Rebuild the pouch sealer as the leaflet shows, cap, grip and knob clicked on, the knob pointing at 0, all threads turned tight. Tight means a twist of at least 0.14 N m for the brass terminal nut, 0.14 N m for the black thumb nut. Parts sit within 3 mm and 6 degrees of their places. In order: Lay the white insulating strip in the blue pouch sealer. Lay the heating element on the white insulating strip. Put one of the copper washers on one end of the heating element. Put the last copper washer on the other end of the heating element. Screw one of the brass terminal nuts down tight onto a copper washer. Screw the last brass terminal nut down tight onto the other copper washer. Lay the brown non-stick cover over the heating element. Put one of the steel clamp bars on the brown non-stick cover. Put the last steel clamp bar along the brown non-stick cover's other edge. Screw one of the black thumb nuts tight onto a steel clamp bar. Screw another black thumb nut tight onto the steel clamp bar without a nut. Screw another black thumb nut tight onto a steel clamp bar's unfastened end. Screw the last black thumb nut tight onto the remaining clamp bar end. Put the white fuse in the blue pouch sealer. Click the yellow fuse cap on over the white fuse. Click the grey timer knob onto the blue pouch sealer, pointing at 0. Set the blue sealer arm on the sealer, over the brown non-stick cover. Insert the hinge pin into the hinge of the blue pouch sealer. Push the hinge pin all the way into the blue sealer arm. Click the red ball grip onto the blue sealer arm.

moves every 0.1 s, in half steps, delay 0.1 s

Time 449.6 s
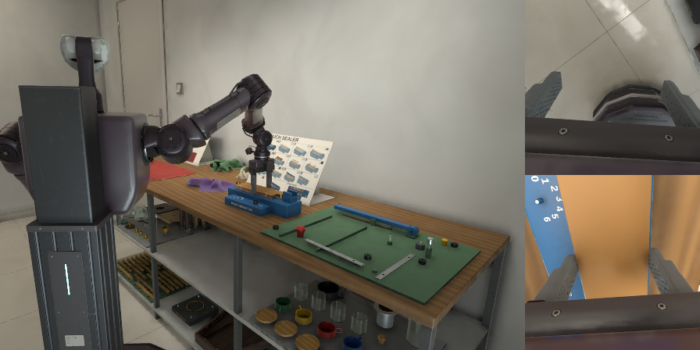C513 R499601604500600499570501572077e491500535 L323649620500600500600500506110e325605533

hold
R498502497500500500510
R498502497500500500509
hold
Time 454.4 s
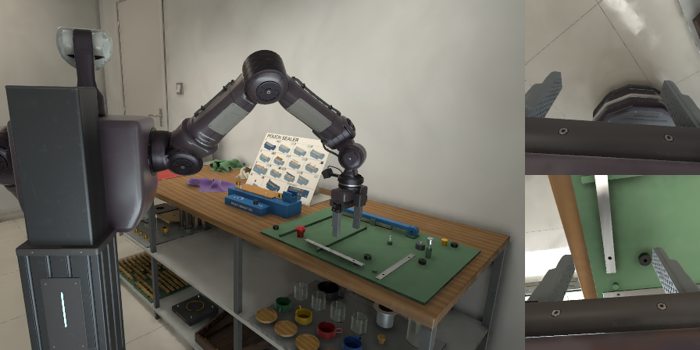C513 R562595477500600500575500566086e500491445 L341648586500600500600500506110e341605501

B489496500
hold
hold
hold
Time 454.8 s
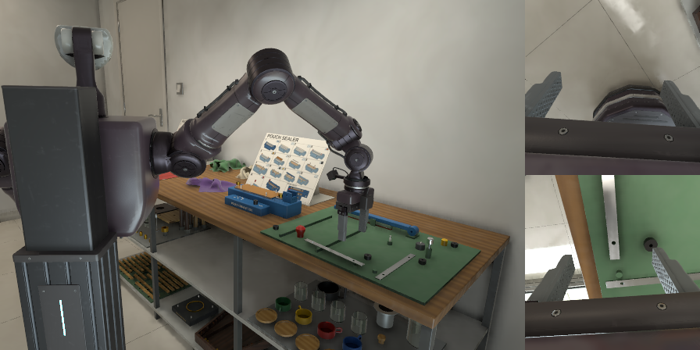C513 R562595477500600500575500566086e502491442 L340649585500600500600500506110e342605498

hold
hold
hold
hold
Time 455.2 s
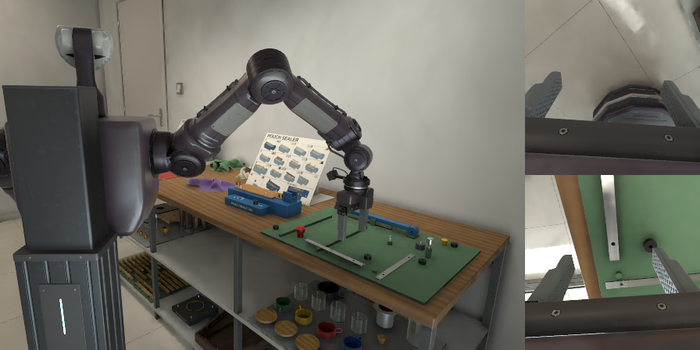C513 R562595477500600500575500566086e502491442 L341649585500600500600500506110e342605498

hold
hold
R494506505500500500460
R487516512500500500460
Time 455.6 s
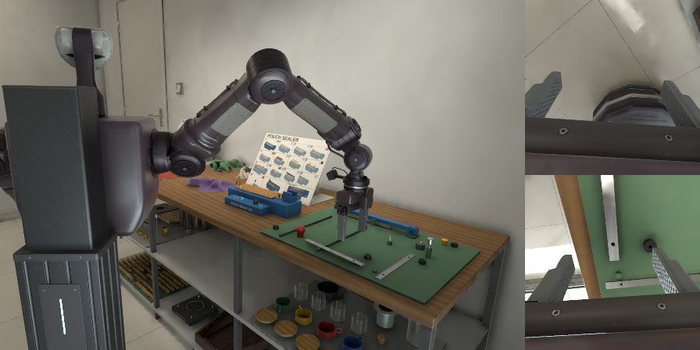C513 R562596477500600500575500566086e502491442 L341649585500600500600500506110e342605498

R482520516501500502460
R482520516
R485520516
R485520516502500499460
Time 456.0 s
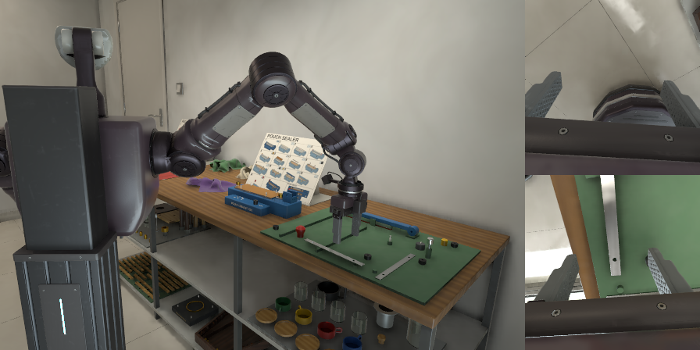C513 R559600481499600500575501566062e504493442 L341649585500600500600500506110e342605498

R485520516503500500468
R483522515
R484524512
R489524508
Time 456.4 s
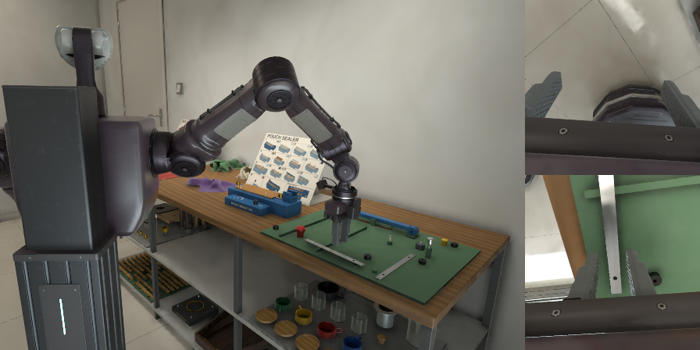C513 R555606485499600501575500566030e505496442 L341649585500600500600500506110e342605498

R494526505
R497528502
R499528498
R499524498
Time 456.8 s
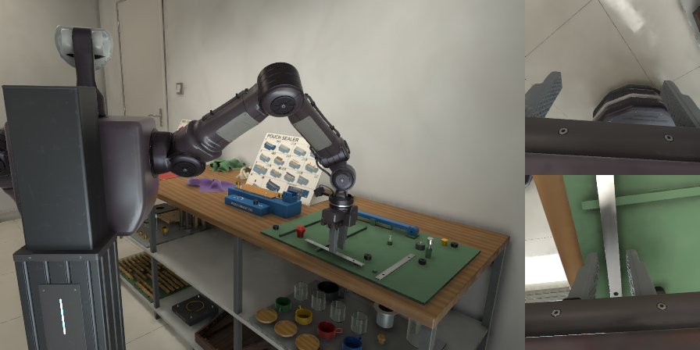C513 R555612485499600501575500566030e508498443 L341649585500600500600500506110e342605498

hold
R499502498
hold
hold
R499498498500500500494
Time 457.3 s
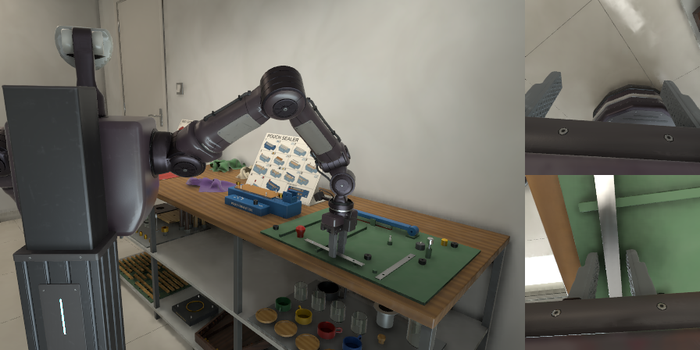C513 R555614485499600501575500566030e509499443 L341649585500600500600500506110e342605498

hold
hold
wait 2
R498498497500500500494
hold
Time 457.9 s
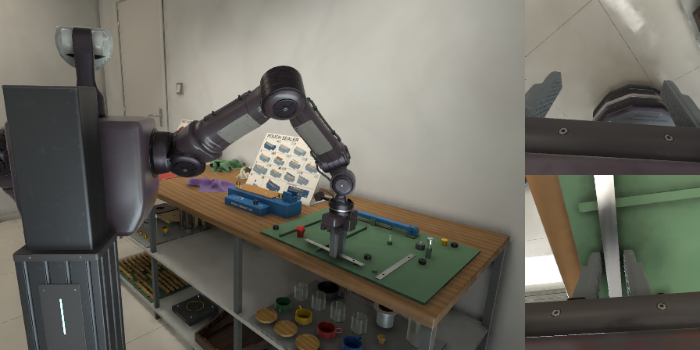C513 R555614485499600501575500566018e509499443 L341649585500600500600500506110e342605498

R499498498500500500494
hold
R499498498502500499494
hold
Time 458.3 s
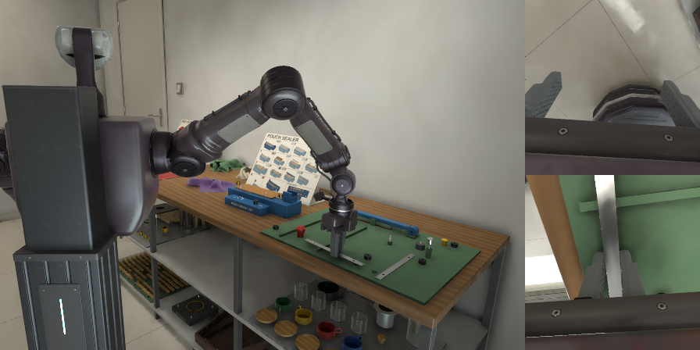C513 R555614485499600501575500566016e509499443 L341649585500600500600500506110e342605498

hold
hold
hold
R497480500
R497460502
